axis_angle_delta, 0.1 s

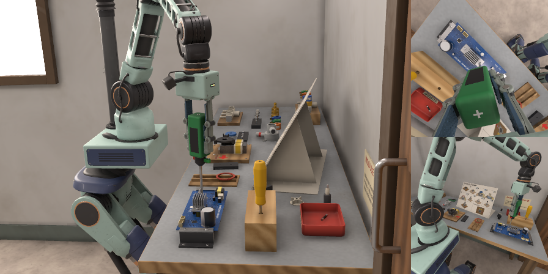R 317 -376 203, -1 1 -100, -87 50 1, 41. Base. Camera 523 -1532 556, -16 95 -28, 99 15 -5

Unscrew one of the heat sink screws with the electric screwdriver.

position: 0.0 -0.3 2.2; rotation: -0.79 -0.60 0.07 0.3; gripper: 3.2
base: 0.0 0.0 0.0
